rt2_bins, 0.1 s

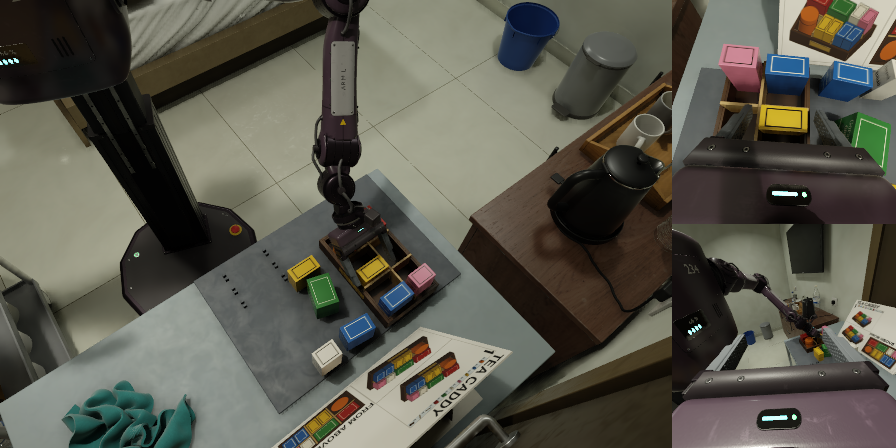R 319 -97 477, -8 99 -7, 99 8 -11, 110. L 478 493 81, 64 23 -73, 34 -94 0, 89. Base. Camera 845 272 1015, -46 16 -87, 29 96 2

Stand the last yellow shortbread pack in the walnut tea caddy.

0 128 128 128 128 128 128 0 128 126 136 128 128 128 48 128 128 128
